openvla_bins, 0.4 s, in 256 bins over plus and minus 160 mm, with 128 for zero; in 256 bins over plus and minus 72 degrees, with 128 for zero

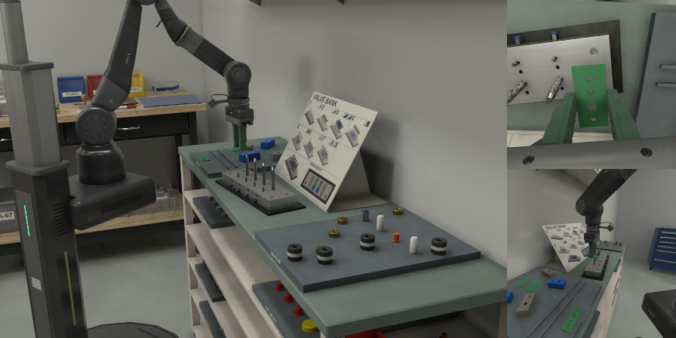R -43 -74 1790, 3 96 28, -43 -24 87, 31. Base. Camera 548, -3 -96 -28

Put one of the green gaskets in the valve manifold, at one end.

138 138 95 128 125 127 0 128 128 128
